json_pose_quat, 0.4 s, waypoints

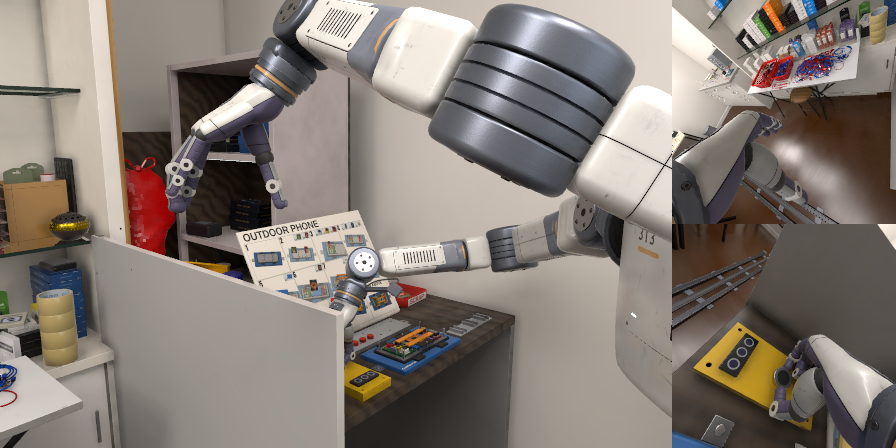R 493 -443 827, 0 0 -100, 70 72 0, 17, tips 17 21 106, 18 62 107, 7 44 73, -10 40 65, -22 39 59. L 618 -93 1225, 0 0 -100, -100 0 0, 96, tips 15 12 123, 21 -106 124, 4 -106 125, -13 -107 122, -28 -104 102. Base. Camera 498 531 1311, -1 -98 -18, -100 1 -1
{"right": {"position": [0.493, -0.443, 0.827], "rotation": [0.001, -0.377, -0.926, -0.001], "gripper": 0.017, "thumb": [0.017, 0.021, 0.106], "index": [0.018, 0.062, 0.107], "middle": [0.007, 0.044, 0.073], "ring": [-0.010, 0.040, 0.065], "little": [-0.022, 0.039, 0.059]}, "left": {"position": [0.618, -0.093, 1.225], "rotation": [0.000, 0.707, -0.707, 0.000], "gripper": 0.096, "thumb": [0.015, 0.012, 0.123], "index": [0.021, -0.106, 0.124], "middle": [0.004, -0.106, 0.125], "ring": [-0.013, -0.107, 0.122], "little": [-0.028, -0.104, 0.102]}, "base": [0.000, 0.000, 0.000]}

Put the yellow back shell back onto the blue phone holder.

{"right": {"position": [0.491, -0.445, 0.839], "gripper": 0.002, "thumb": [0.017, 0.032, 0.104], "index": [0.020, 0.050, 0.102], "middle": [0.007, 0.044, 0.069], "ring": [-0.010, 0.040, 0.061], "little": [-0.021, 0.040, 0.055]}, "left": {"position": [0.618, -0.092, 1.225]}, "base": [0.000, 0.000, 0.001]}
